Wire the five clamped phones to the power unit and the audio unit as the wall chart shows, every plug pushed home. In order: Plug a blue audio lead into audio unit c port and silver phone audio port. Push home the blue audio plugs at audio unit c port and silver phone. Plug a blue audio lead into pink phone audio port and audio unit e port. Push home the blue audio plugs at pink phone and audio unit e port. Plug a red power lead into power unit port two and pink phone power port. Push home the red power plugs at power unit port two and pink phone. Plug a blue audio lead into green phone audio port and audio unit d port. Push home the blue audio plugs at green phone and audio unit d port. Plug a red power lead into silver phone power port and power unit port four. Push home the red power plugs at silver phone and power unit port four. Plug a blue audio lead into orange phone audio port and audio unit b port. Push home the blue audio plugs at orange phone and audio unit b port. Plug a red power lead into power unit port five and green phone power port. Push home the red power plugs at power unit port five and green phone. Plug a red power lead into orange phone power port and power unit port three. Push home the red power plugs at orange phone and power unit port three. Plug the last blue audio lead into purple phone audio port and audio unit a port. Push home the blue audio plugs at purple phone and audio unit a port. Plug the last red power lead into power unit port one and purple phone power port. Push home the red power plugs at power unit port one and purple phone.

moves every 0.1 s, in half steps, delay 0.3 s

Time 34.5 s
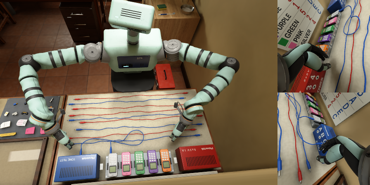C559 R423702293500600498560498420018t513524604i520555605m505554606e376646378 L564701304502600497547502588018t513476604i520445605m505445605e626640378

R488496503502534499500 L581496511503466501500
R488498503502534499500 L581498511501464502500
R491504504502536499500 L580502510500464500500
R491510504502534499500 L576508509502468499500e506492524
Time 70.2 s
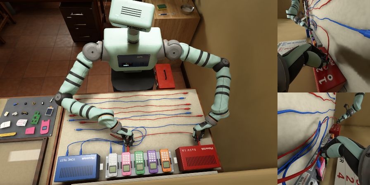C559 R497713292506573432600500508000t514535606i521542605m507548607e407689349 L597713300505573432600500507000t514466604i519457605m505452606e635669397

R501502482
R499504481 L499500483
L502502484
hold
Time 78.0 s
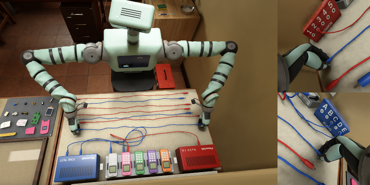C559 R424722316500600500504500400006t513529605i520548605m506548605e372650387 L608722325500600499494501600005t513470604i520452606m505452605e637646409

hold
R500484500 L499486503
R501460502 L499460503
R501440502500498500500 L496438502500502500500
R498430501500494500500 L490428502500504500500
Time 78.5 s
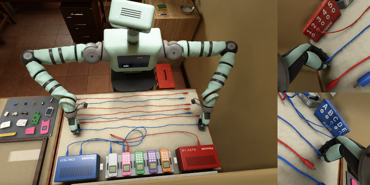C559 R424722316500600500504500400005t513530605i520548605m505548605e372650387 L608722325500600500494500600005t513470604i520452606m506452605e637645409

R500438496500484500500 L472438496500512500500
R502460490500472500500 L445460488500524500500
R501480487500466500500 L428480483500532500500
R500490485500466500500 L423492483500534500500e502530458
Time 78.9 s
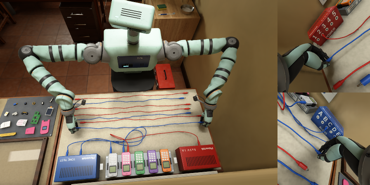C559 R424709315500600500508500400005t513530605i520548606m505548605e373641390 L607709325500600500497500600005t513470604i520452606m506452605e636639411

R501496487500466500500 L421496483500536500500
R502496488499464498500 L421496483500536500500
R502496488500464500500 L422496485500534500500
R502498488500466500500 L422496485500534500500
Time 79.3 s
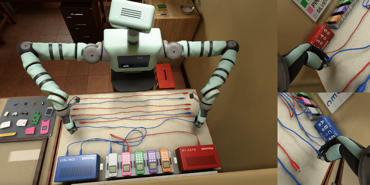C559 R424705312500600500533500406005t513530605i520548606m505548605e373641390 L591705321500600500521500598005t513470604i520452606m506452605e636645403

R501498487500466500500 L421496483499534503500
R503496486500464500500 L421496483499534503500
R503496488498464501500 L422498485500536500500
R502498488498464501500 L422498485500536500500
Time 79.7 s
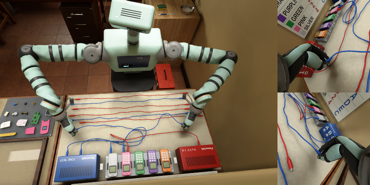C559 R425705309500600501557500418005t513530605i520548606m505548605e373644387 L573705317501600500547500589005t513470604i520452606m506452605e634654390

R502496488500464500500 L424496484498534501500
R503496488499466498500 L424496484498534501500
R503496488500466500500 L424496484501534502500
R503496488500464500500 L422496485501534502500
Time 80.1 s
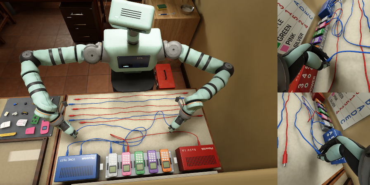C559 R425705305500600500577500437005t513530605i520548606m505548605e373651382 L555705313500600500569500573005t513470604i520452606m506452605e627661376

R503496488498464501500 L422496485498534501500
R503498488498466501500 L424496484498534501500
R504496490500466500500 L424496484500534500500
R504496490501466502500 L424496484500534500500
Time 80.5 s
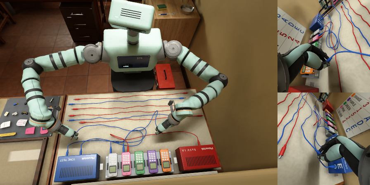C559 R426705302501600500592499460005t513530605i520548606m505548605e376657375 L538705309500600500586500552005t513470604i520452606m506452605e615665362

R503498486501466502500 L423498483499534503500
R504500483500466500500 L423500483499534503500
R505510476500470500500 L437510475498528501500
R507526465498480501500 L462526462498518501500
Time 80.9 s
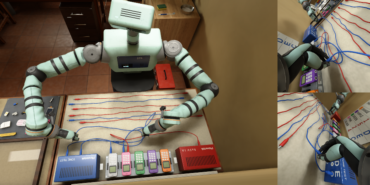C559 R426705299500600500599500486005t513530605i520548606m505548605e380662367 L520705305500600501596499527005t513470604i520452606m506452605e600668350

R506528458499488503500 L484532457498510501500
R507518460 L500522459
R506508474 L505510472
R502500490
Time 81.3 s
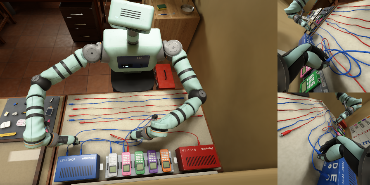C559 R427709292501600501600499506005t513530605i520548606m505548605e389668357 L508709298500600501600500508005t513470604i520452606m506452605e585672345

hold
Rt501517493
hold
hold
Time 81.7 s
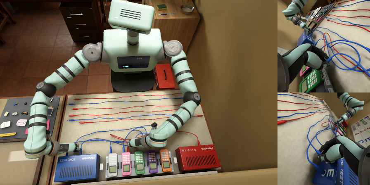C559 R427712286500600501600500507005t513530605i520548606m505548605e392669353 L508712292500600500600500507005t513470604i520452606m506452605e582673344

hold
R503496503 L505496502
L505496502
hold
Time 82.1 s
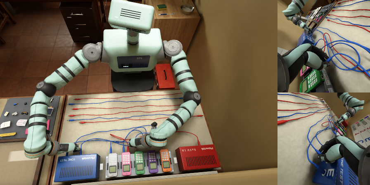C559 R427712286500600501600500507005t512530604i520548606m505548605e392669353 L508712293500600500600500508005t513470604i520452606m506452605e582673344

hold
R502496495 L502498495502498499500
R502496488500502500500 L504498490
R502498488 L503498488
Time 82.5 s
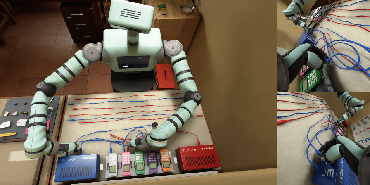C559 R427712286500600500600500507005t512530604i520548606m505548605e392669353 L509712292500600500600500508005t513470604i520452606m506452605e583673344

R504496490 L503496488
R502494495
R502496499
Rt500516494i498490496 L502498499
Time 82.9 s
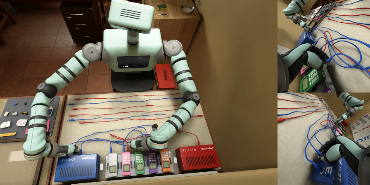C559 R427712284500600501600500506005t513530604i520548606m505548605e395669351 L509712290500600501600500509005t513470604i520452606m506452605e580672343

hold
hold
R501498497 L503498497
R502498495 L502498495
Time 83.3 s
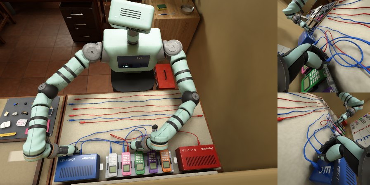C559 R427712283500600501600500506005t513530604i520548606m505548605e395669351 L509712289500600501600500508005t513470604i520452606m506452605e580672343

R501498493 L502498495
R501498493 L504498494
L503498497t501485495i498509497m499508497
hold
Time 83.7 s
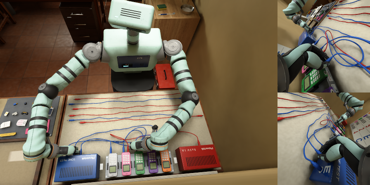C559 R427712283500600501600500506005t513530604i519548605m505548605e396669350 L509712289500600501600500508005t513470604i521452606m506452605e579672343

hold
hold
hold
R502496499t500508498i499495498m500495498 L503498501t500492497i499505498m500504498
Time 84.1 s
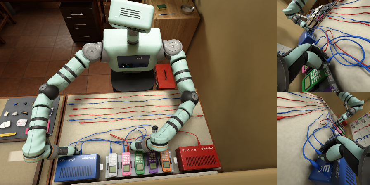C559 R427712282500600501600500506005t513530604i520548606m505548605e397669349 L509712288500600501600500508005t514470604i521452606m505452605e579672343

R501496502t501500500i500499500m500499500 Lt500500499i499500500m500501500
Rt500499500i500501500m500501500 L503498501t500501500i500499500m500499500
R502496504497500499500t500499500i500502500m500502500 L503498503498500501500t500501500i500498500m500498500
R501496508488500498500t499499500i500502500m500502500e482498514 L503498507489500500500t500501500i500498500m500498500
R501496513478500499500t500498500i500503500m500503500 L501496513478500499500t500502500i500497500m500497500
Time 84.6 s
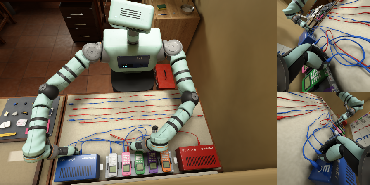C559 R427712282500600501600500506008t513528605i520548606m505549606e396669350 L509712288500600501600500509008t514472604i521451606m506451606e579672343

R501496517471500497500t500496500i500505500m500504500 L501496519471500497500t500505500i500495500m500495500
R500496520466500497500t500497500 L502498521466500497500t499504500m500496499
R500498520464498498500 L501500519464500498500t499501500i499498499
R501500517464498498500i500501500 L501500517464500498500
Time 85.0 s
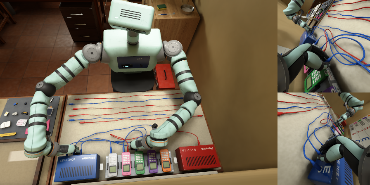C559 R427712283501599486600500506014t513526605i520552606m505552606e389669357 L509712289501599486600500509013t514474604i521448606m506448606e585673345

R501500517464500496500 L499500518464502496500e525510513
R501500517464500496500 L501500517464502496500m500501500
R499500518464498496500 L501500517464502498500
R500500515464498498500 L501502517466500497500
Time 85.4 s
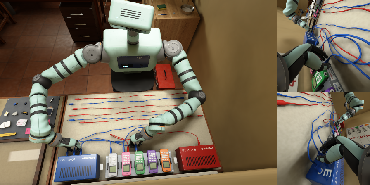C559 R427712286503591459600500507017t513524605i520554606m506554606e380671369 L509712292503591459600500508017t513475604i520446605m506445605e593676348

R502500514469500498500 L502502514471500497500
R501500513475500498500 L501500513476500499500
L501498508485500500500
hold
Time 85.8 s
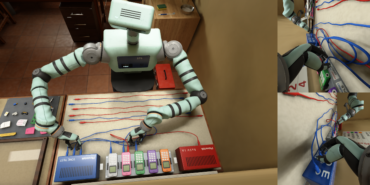C559 R427712289505577436600500507018t513524605i520554606m506554606e375674380 L509712295505578437600500508016t513475604i520446605m506446605e596682352

hold
hold
R502496504498500501500
hold
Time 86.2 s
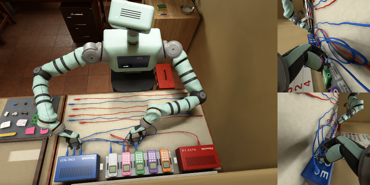C559 R427712289505573432600500507018t513524605i520554606m506554606e375675382 L509712295505573432600500508016t513475604i520446605m506446605e597684354

hold
L502496504
hold
L501496502
